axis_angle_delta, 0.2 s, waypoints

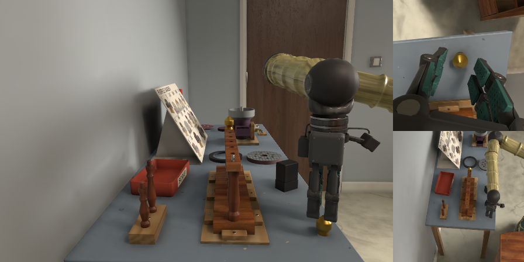R 558 84 61, 0 0 -100, 39 92 0, 46. Camera 758 612 321, 7 -98 -21, -100 -7 -3

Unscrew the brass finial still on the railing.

position: 0.9 -1.8 2.0; rotation: 0.00 0.00 -1.00 9.0; gripper: 6.0
